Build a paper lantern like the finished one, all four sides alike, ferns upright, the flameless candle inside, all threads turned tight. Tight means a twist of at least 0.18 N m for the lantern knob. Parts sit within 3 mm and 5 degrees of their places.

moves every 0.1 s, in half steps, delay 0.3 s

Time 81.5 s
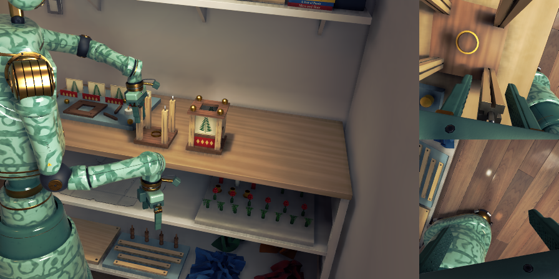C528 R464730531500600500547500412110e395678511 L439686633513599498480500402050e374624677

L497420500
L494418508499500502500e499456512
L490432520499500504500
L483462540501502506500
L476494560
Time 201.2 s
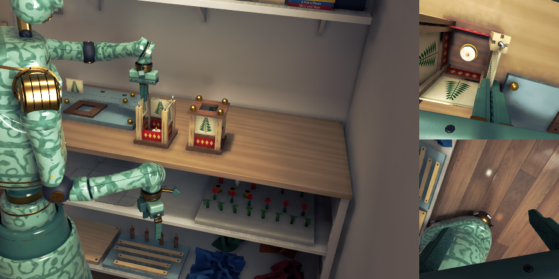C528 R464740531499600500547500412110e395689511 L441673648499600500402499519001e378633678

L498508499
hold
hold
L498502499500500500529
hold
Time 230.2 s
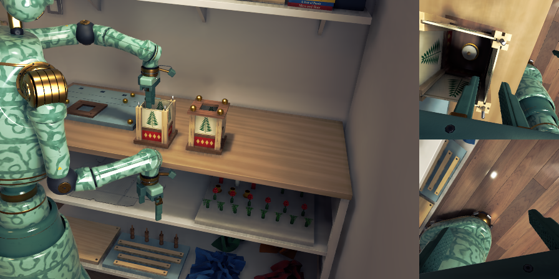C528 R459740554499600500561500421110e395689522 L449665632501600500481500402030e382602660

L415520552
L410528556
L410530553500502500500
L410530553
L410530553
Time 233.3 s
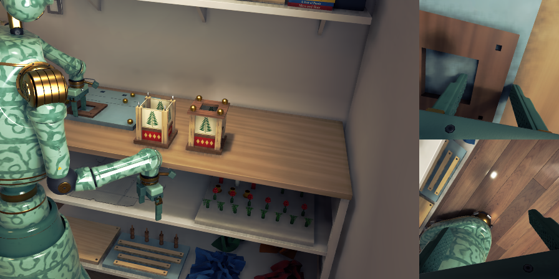C528 R459740554499600500561500421110e395689522 L361706684500600500476500403062e297619690

L500498500500500500460
L500498500500500500460
L500500500500500500460
L500500500500500500490
L500496500500500500490
L500478500500500500490
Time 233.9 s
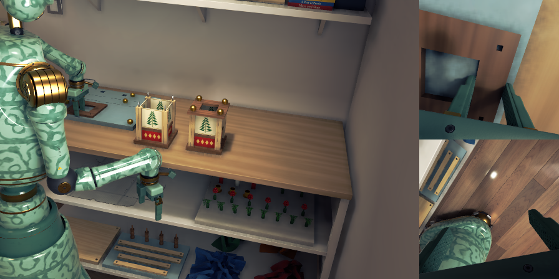C528 R459740554499600500561500421110e395689522 L361706684500600500476500403039e297619690

L501456498
L506430495
L515412489
L530406482
L546408474500498500500
L561420463
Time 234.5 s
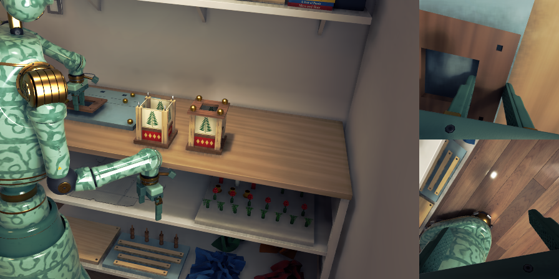C528 R459740554500600500561500421110e395689522 L362695684500600500476500403039e294615690

L573434457
L583448454e595468512
L588460450500498500500e605466505
L590468447
L590472447
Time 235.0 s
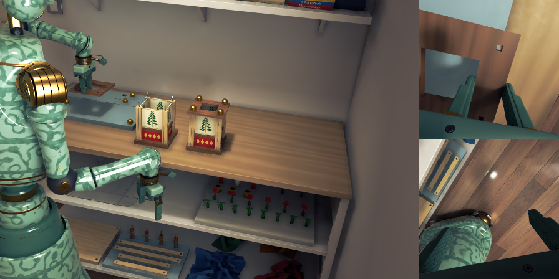C528 R459740554500600500561500421110e395689522 L378673675500600499477500403039e312607693

L592474448500498497500
L592472448
L590470447
L590470447
L591472450
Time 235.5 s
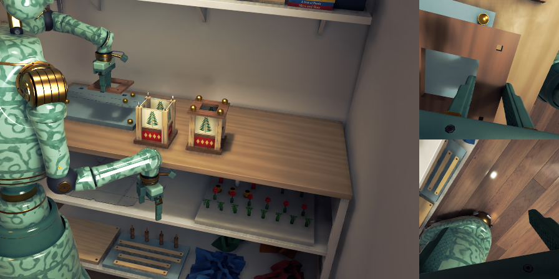C528 R459740554500600500561500421110e395689522 L401666662500600499479499402039e335602691

L591472450501498498500
L591472450
L584478452
L569496463501498496500
L552516473
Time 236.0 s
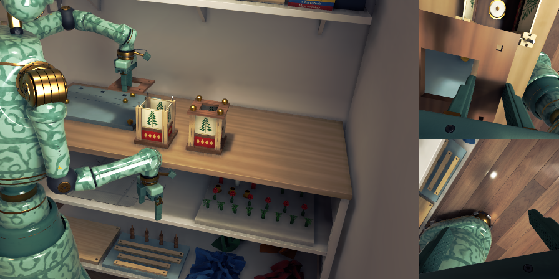C528 R459740554500600500561500421110e395689522 L429657646499600499480499402039e366596675

L529530487
L512532497
L502520501
L499506502
hold
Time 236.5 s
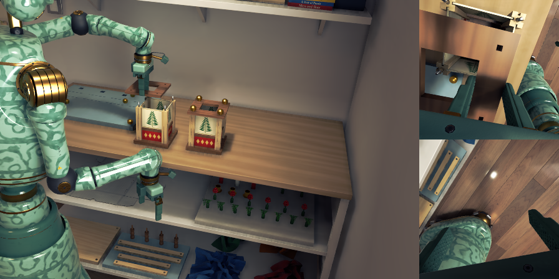C528 R459740554499600500561500421110e395689522 L444659638501600500481500402039e376598666

hold
L512500487
L524500473
L532498466502500501500
L532500466
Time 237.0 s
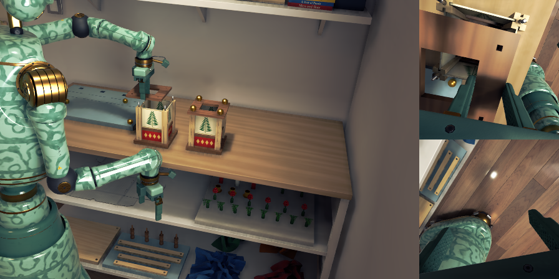C528 R459740554500600500561500421110e395689522 L444662638501600500481500402039e378600665

L522506476500500500500
L511510488
L504512498
L500512500
L498514499
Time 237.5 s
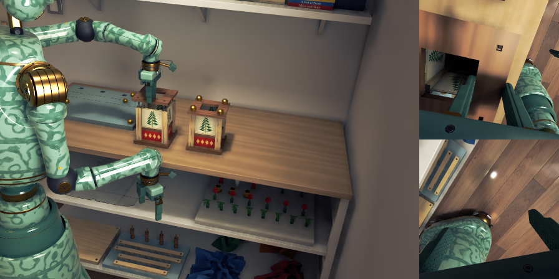C528 R459740554499600500561500421110e395689522 L452663631500600500481500402039e384602656

L498514499
hold
hold
L500498500
hold
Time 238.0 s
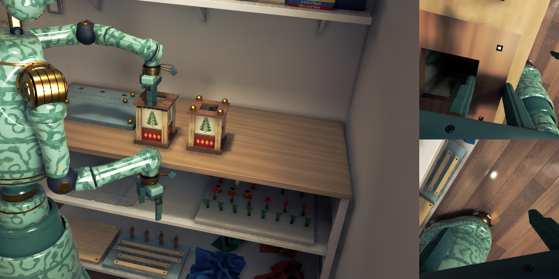C528 R459740554499600500561500421110e395689522 L452667631500600500481500402039e384605656

L498500499
L497504500
L499506502
L500510500
L498512499
L498508499
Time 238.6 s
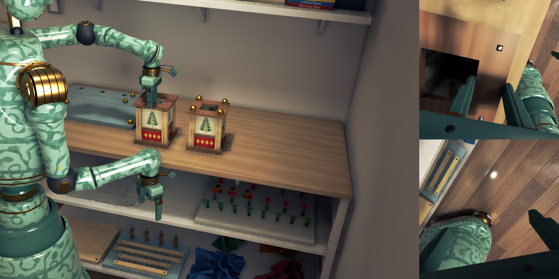C528 R459740554499600500561500421110e395689522 L452668631500600500481500402039e384605656

hold
hold
L500500500500500500523
hold
hold
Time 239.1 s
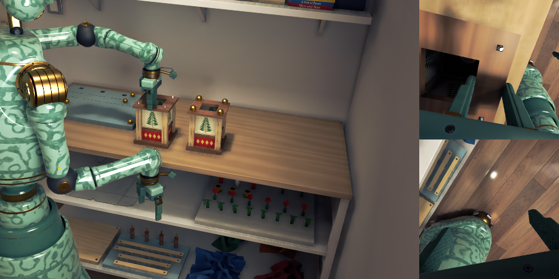C528 R459740554500600500561500421110e395689522 L452670631500600500481500402039e385606656

hold
L498488499
L498468499500498500500
L491450506500494500500
L479442515500488500500
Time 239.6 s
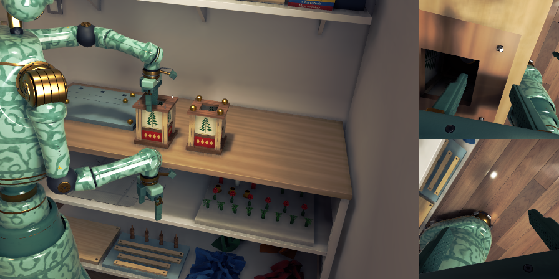C528 R459740554499600500561500421110e395689522 L452670631500600500481500402062e385607656

L460456528500484500500
L439482543500482500500
L427506553500480500500
L419522560499478502500
L415528562499480502500
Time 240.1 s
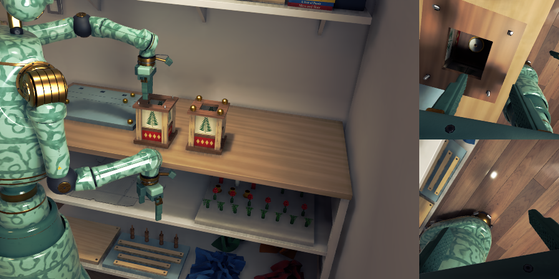C528 R459740554499600500561500421110e395689522 L444659637501600500492500400062e377597665

L413530563500480503500
L413530563500478503500
L413530563500480500500
L414530561500480500500
L413530563499480502500
